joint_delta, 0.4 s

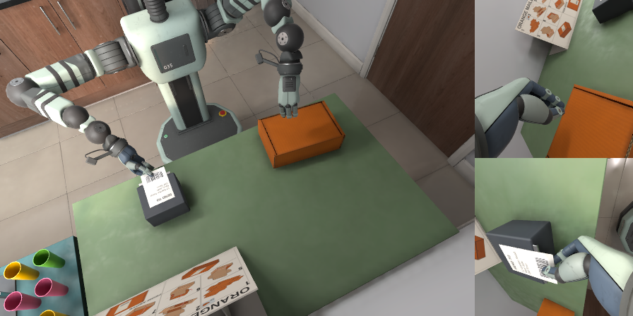R joints 126 73 58 121 35 3 104, 544 -226 73, 82 58 0, 0 0 -100, 0, tips 13 32 105, 14 42 105, 5 37 60, -8 34 53. L joints 145 30 42 81 41 -31 -60, 595 205 175, 5 7 -100, -86 50 -1, 0, tips 12 -35 104, 18 -43 105, 3 -41 105, -11 -42 102. Torso joints 518. Base. Camera 1043 -88 821, -50 14 -86, 41 91 -9

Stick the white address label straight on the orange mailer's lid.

R518500507505519492514501t500504499i500499500m500500500r500500500 L501501500501500500500500t501497499i499503499m500501499r500500500 B500500500
